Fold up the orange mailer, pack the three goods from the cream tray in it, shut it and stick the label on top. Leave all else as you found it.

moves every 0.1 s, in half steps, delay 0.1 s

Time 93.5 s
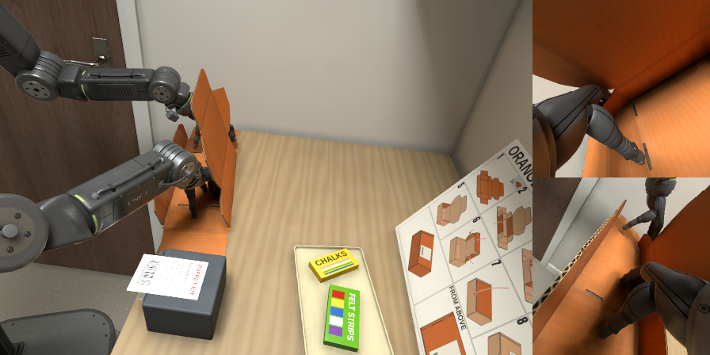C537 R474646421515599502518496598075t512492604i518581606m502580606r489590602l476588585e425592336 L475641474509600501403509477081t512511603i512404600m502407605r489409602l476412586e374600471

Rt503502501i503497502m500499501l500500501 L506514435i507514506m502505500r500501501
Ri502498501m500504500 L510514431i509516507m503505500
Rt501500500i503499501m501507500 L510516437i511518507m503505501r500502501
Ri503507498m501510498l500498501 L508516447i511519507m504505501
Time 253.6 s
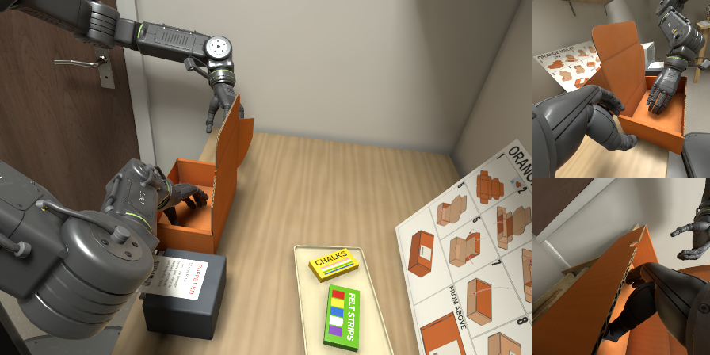C537 R470646404537593498514497599081t512491602i518585605m503590605r490590602l477588586e464578313 L481617449473585456431515571045t512490604i517432605m504432605r490431602l477429592e406572486

L523494509478462526500
L525494508478460526500
L525496508478460526500
L525496508478460526500
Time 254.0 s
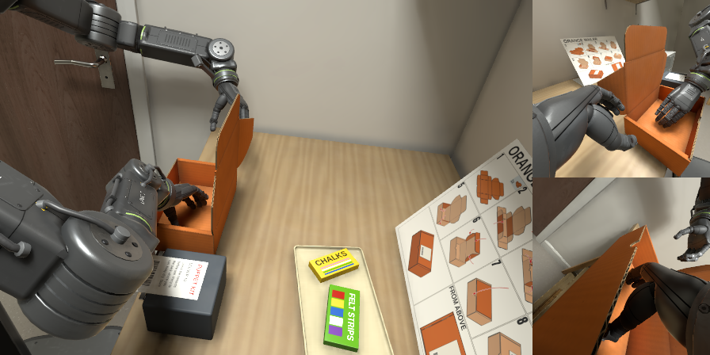C537 R470646404537593498514497599081t512491602i518585605m503590605r490590602l477588586e464578313 L485615450472575440416511553045t512490604i517432605m504432605r490431602l477429592e407573485

L526498509478462526500
L530496508476462525500
L542496507475462523500
L564496501471462519500
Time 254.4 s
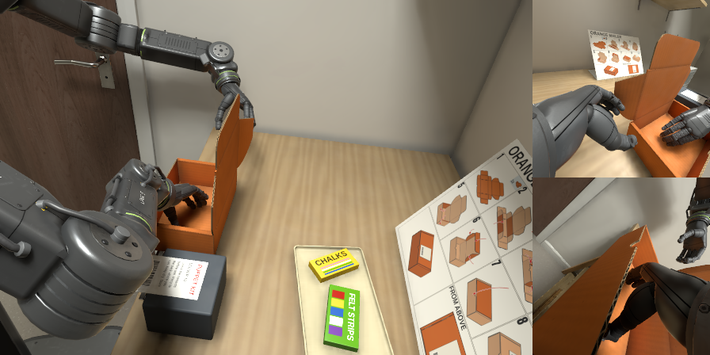C537 R470646404537593498514497599081t512491602i518585605m503590605r490590602l477588586e464578313 L489614451476562426406503533045t512490604i517432605m504432605r490431602l477429592e407575484

L587496495469464513500
L608500488468472509500
L618500482473482505500
L595502480480492504500
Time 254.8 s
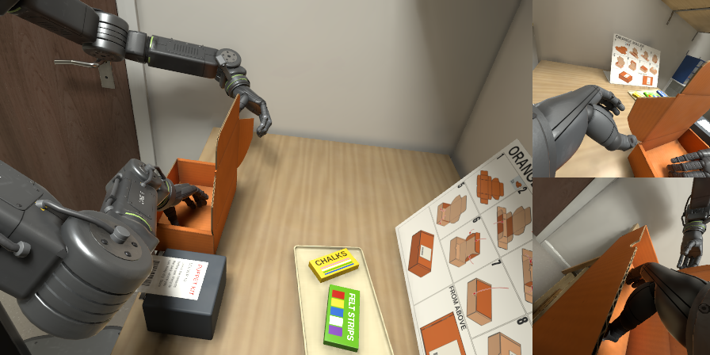C537 R470646404537593498514497599081t512491602i517585605m503590605r490590602l477588586e464578313 L503614451486547413401500515045t512490604i517432605m504432605r490431602l477429592e420577475

L558500482
L525498489
L507498496
hold
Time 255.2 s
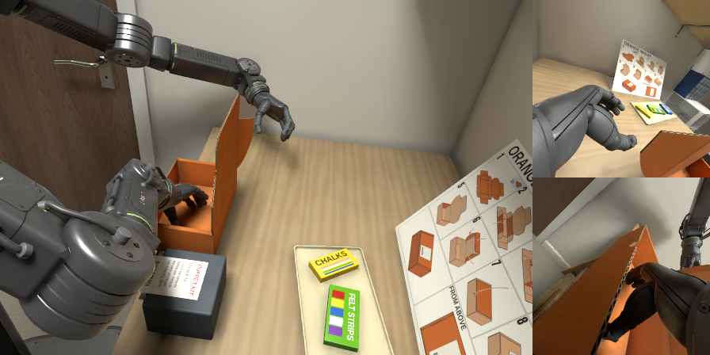C537 R470646404537593498514497599081t512491602i518585605m503590605r490590602l477588586e464578313 L513613448488540409401500513045t512490604i517432605m504432605r490431602l477429592e430574468

hold
hold
hold
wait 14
L493500482497500500500
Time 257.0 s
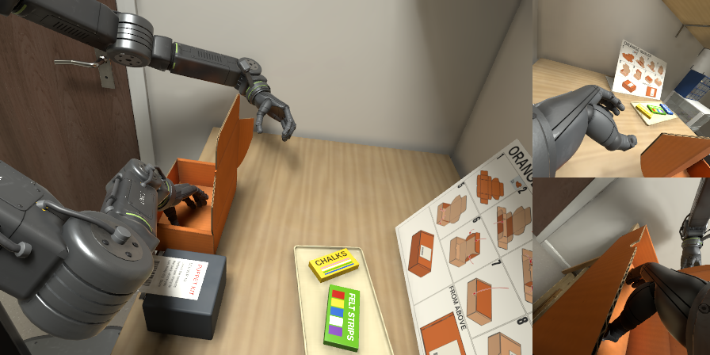C537 R470646404537593498514497599081t512491602i517585605m503590605r490590602l477588586e464578313 L513613448488541410401500513045t512490604i517432605m504432605r490431602l477429592e430573468

L487500466
L481500453494500499500
L477498454494500499500e460524518
L471498475e458516522
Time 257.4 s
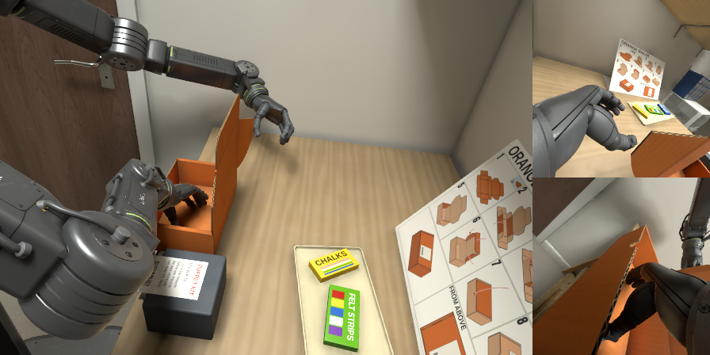C537 R470646404537593498514497599081t512491602i517585605m503590605r490590602l477588586e464578313 L511613443488539409401500513045t512490604i517432605m504432605r490431602l477429592e425578470

L462500498
L455502514498500501500
L451502520t501500500
L449500517
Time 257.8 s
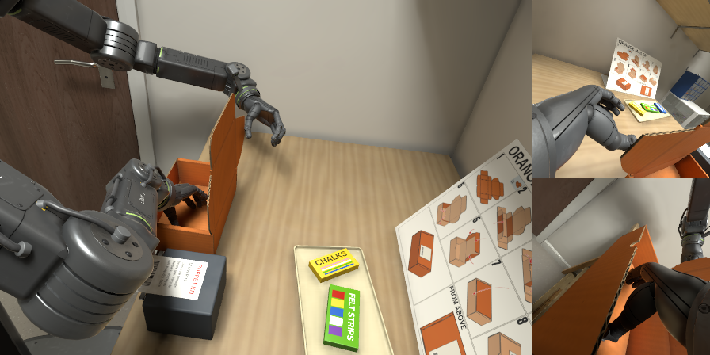C537 R470646404537593498514497599081t512491602i517585605m503590605r490590602l477588586e464578313 L505614443488538408401500513044t512489604i517432605m504432605r490431602l477429592e417579474

L445502512t501501500
L443504503t500501501
L444506495
L446506485t500502501
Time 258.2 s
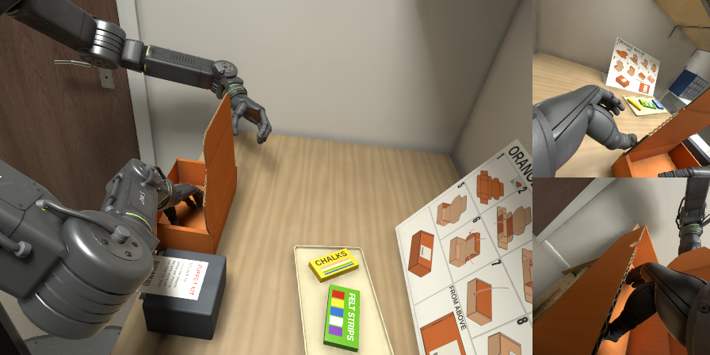C537 R470646404537593498514497599081t512491602i517585605m503590605r490590602l477588586e464578313 L497614444488538408401500513043t513488605i517432605m504432605r490431602l477429592e408581479

L451506476
L458504465t501504500
L466500456t501505500
L477496451t501506500
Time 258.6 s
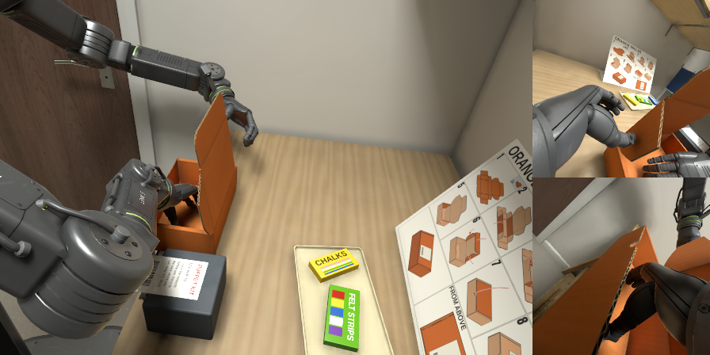C537 R470646404537593498513497599081t512491602i517585605m503590605r490590602l477588586e464578313 L490615440488538408401500513041t512486605i517432605m504432605r490431602l477429592e400582481

L489494446t502507500e491502502
L499492443
L506494445t502504500
L508494460
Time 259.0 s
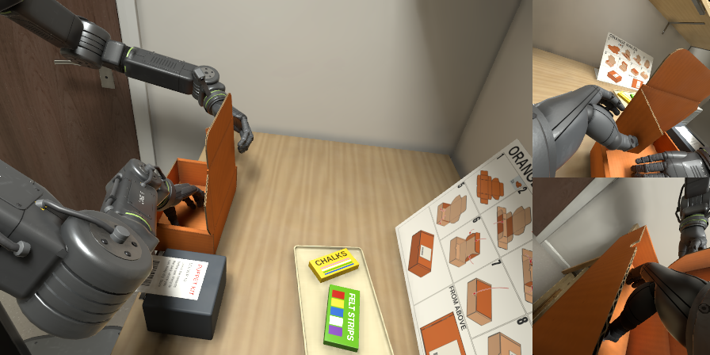C537 R469646404537593498514497599081t512491602i517585605m503590605r490590602l477588586e464578313 L489614432488538408401500513048t512492605i517432605m504432605r490431602l477429592e399582481

Ri504490502
Lt502500500
Lt502499500
Lt502498500
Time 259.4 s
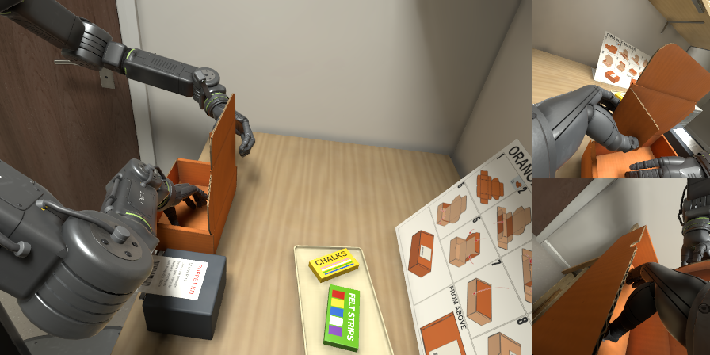C537 R470646404537593498514497599081t512491602i517585605m503590605r490590602l477588586e464578313 L489613429488538408401500513048t512493604i517432605m504432605r490431602l477429592e400583480

Lt502497500
Lt502500500i500501500r500501500l500501500
L502500496t501500500i500505500m500505500r500505500l500505500
L504500492t500501500
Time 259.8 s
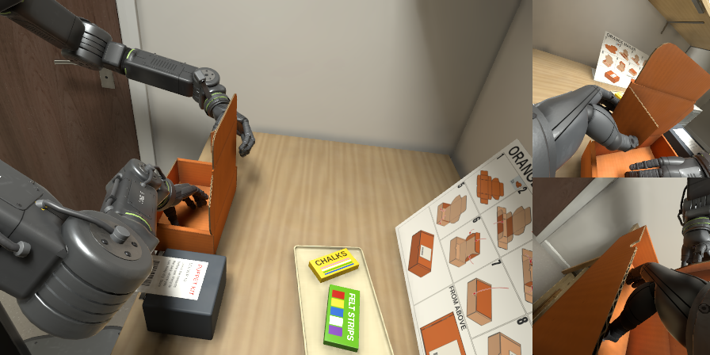C537 R470646404537593498514497599081t512491602i517585605m503590605r490590602l477588586e464578313 L489613429488538408401500513046t513492604i517433605m504433605r490433602l477431592e400583480

L504500489i500505500r500505500l500505500
L505500488i500504500m500505500r500505500l500505500
L504500486i500504500r500505500l500505500
L504500486i500504500m500505500r500505500l500505500
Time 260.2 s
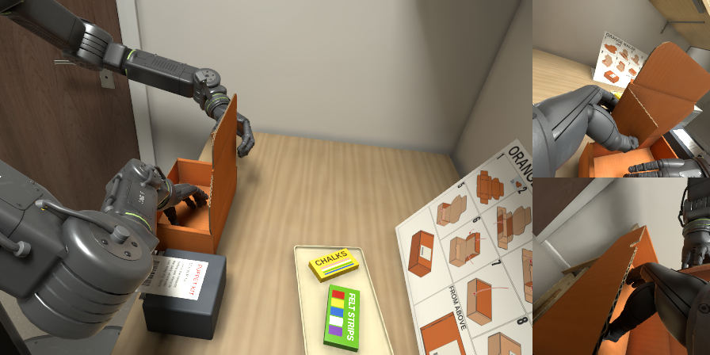C537 R470646404537593498514497599081t512491602i517585605m503590605r490590602l477588586e464578313 L490613428488538408401500513041t512493604i517439605m504440605r490439602l477438592e401583480

L504500486i500504500m500505500r500505500l500505500
L505500488i500504500m500505500r500505500l500505500
L507502486t501499500i500504500m500505500r500505500l500505500
L507502486i500504500m500505500r500505500l500505500
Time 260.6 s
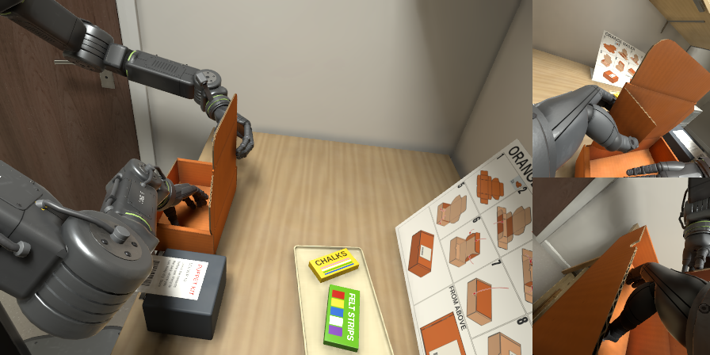C537 R470646404537593498514497599081t512491602i517585605m503590605r490590602l477588586e464578313 L491613426488538408401500513036t512493604i517444605m504445605r490445602l477443592e402583479

L506500485i500504500m500505500r500505500l500505500
L504500486i500504500m500505500r500505500l500505500
L504500489i500504500m500505500r500505500l500505500
Li500504500m500505500r500505500l500505500
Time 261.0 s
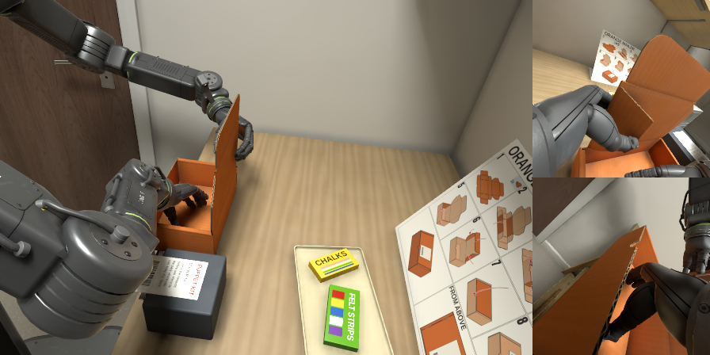C537 R470646404537593498514497599081t512491602i517585605m503590605r490590602l477588586e464578313 L492614424488538408401500513031t512493604i517449605m504451605r490451602l477449592e402584478

L502500496i500504500m500505500r500505500l500505500
Li500504500m500503500r500505500l500505500
Li500504500m500499499r500501500
Li500504500
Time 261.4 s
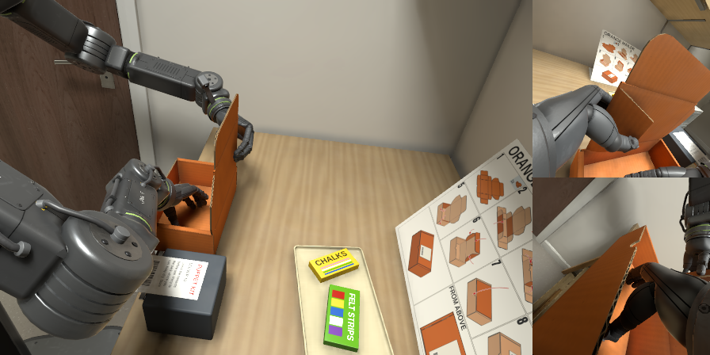C537 R470646404537593498514497599081t512491602i518585605m503590605r490590602l477588586e464578313 L492614424488538408401500513027t512494604i517453605m504454605r489455603l477455592e403584478

Li500505500m500498500
Lt501486500i500503499m500502500r500502499
Lt502472496i500509496m500506498r500503499
Lt503461490i499515492m500509496r501504498l500502499
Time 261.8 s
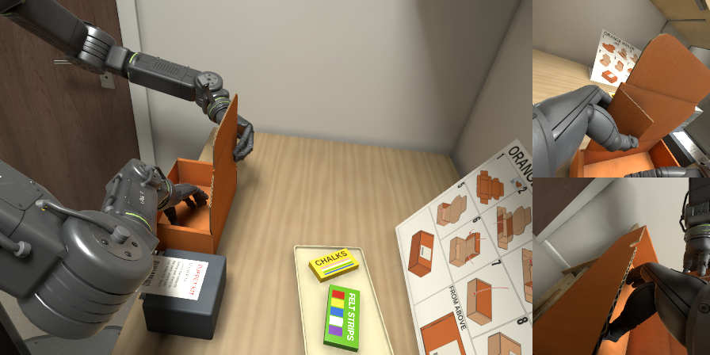C537 R470646404537593498514497599081t512491602i518585605m503590605r490590602l477588586e464578313 L492614424488538408401500513017t513486604i517456605m504455605r489456602l477456592e403584478

Lt503467489i499517491m500508496r501506497
Lt503474489i498520490m501512495r501504498
Lt503474489i498523488m501513495r500503499
Lt503473489i498523488l501500500
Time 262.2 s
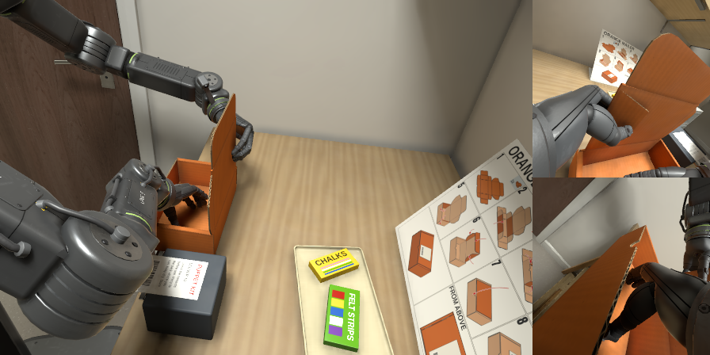C537 R470646404537593498514497599081t512491602i518585605m503590605r490590602l477588586e464578313 L492614424488538408401500513003t513476603i517460604m503459604r490458601l477457591e403584478

Lt503472488m502512494
hold
hold
hold
hold
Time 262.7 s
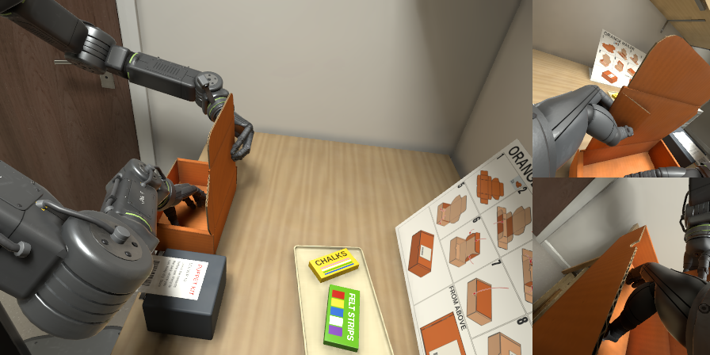C537 R470646404537593498514497599081t512491602i518585605m503590605r490590602l477588586e464578313 L492614424488538408401500513003t512477604i517462604m503461605r490459601l478457591e403584478

hold
hold
hold
hold
Li498519489m502511493
hold
hold
hold
hold
hold
hold
hold
hold
Lm502512493
hold
hold
hold
Lt503470487m502513492
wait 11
Lt502470487i498518490m501514491r500501500
hold
hold
hold
R498494494t502512503i502490502m500496500r500496500l500497502
R495468494496502501500t501517503i500488501m500490500r500491500l500493504
R490436485500510503500t501519502i500486500m500488500r500489500l500491504
R486406477504520507500m500488500r500489500l500490504e517468467
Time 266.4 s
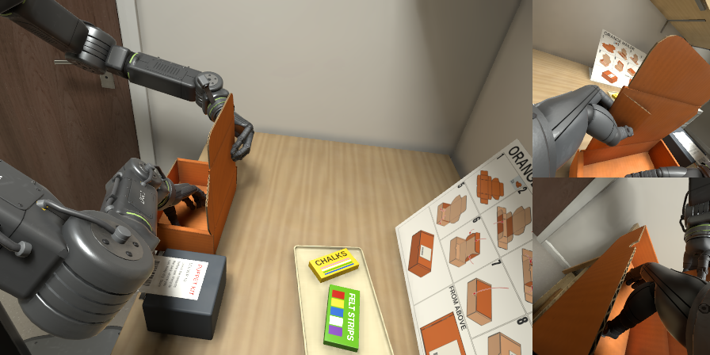C537 R469644404537593497514498599065t513502605i518576606m503583605r490584602l477583588e465577312 L492614424488538408401500513003t512477604i517462604m504461605r489459601l478457591e403584478

R482386463510530512500i500498499m500488500r500489500l500491503e512466456
R483378454514538517500t499499500i500497500m500495500r500490500l500492502e510466447
R484398446518538521500t499500500i500497500m500495500r500496500
R490426441522536526500t500503500i500496500m500499500r500497500
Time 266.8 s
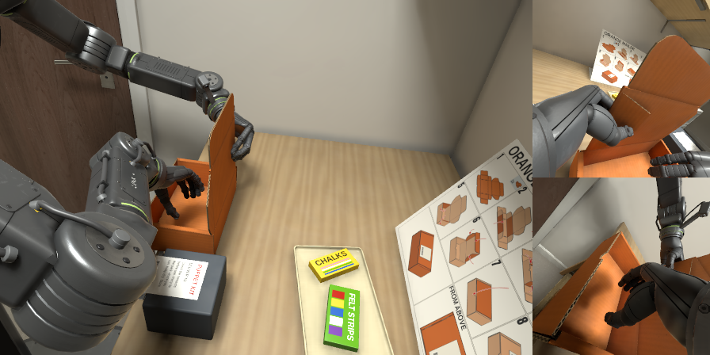C537 R467627398530595497530494595049t513509605i518570605m503572605r490571602l477572592e467572305 L492614424488538408401500513003t512477604i517462604m504461605r489459601l478457591e402584478

R493456438526532528500t501518497i500490499m500494499
R496474436528530531500t500499500i500499500m500499500
R496482436528528531500t500497500i500502500m500499500 Li498517490m501514490
R496486436530528532500
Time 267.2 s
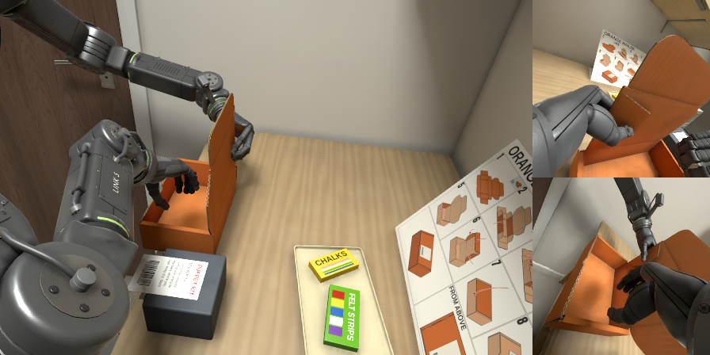C537 R465620389515599506548488587037t513517604i518564605m503568605r490569602l477571592e462571290 L492614424488538408401500513003t512477604i517462604m504461605r489459601l478457591e402584478

R496488436530528532500
R496488436531528531500
R496488436530528530500t500499500
R496488436530526530500
